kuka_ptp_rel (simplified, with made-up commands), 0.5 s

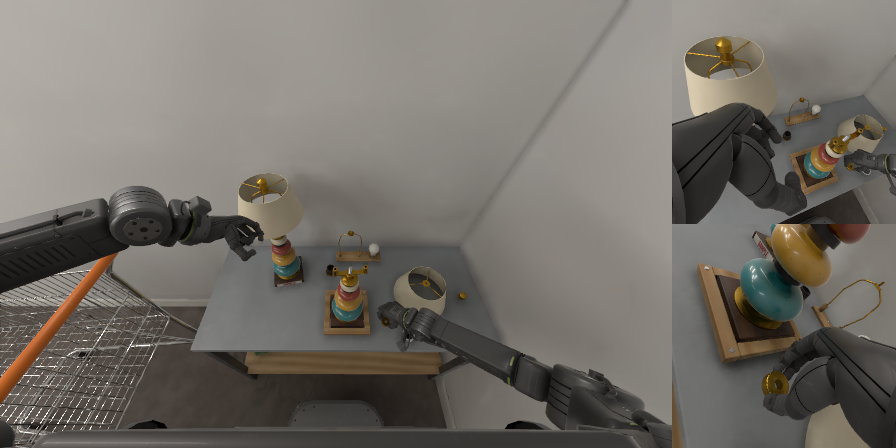R joints 16 41 -64 83 -155 21 -162, 400 -172 60, 0 1 -100, 80 60 0, 23, tips 13 20 105, 20 56 105, 5 56 105, -8 35 48, -18 34 43. L joints 92 78 -97 131 87 -45 71, 411 162 472, -25 -64 -72, -95 3 31, 23, tips 13 -15 91, 14 -64 91, 5 -37 63, -8 -33 55, -18 -33 50. Torso joints 929. Base. Head 0 48. Camera 132 1 858, 67 0 -74, 0 -100 0

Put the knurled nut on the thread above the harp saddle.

R: PTP_REL {A1 12.40, A2 8.74, A3 -6.65, A4 21.39, A5 9.59, A6 11.14, A7 0.30}
R: GRIP(8.2)
L: PTP_REL {A1 0.06, A2 0.07, A3 0.05, A4 0.08, A5 0.05, A6 -0.07, A7 0.02}
L: GRIP(23.9)
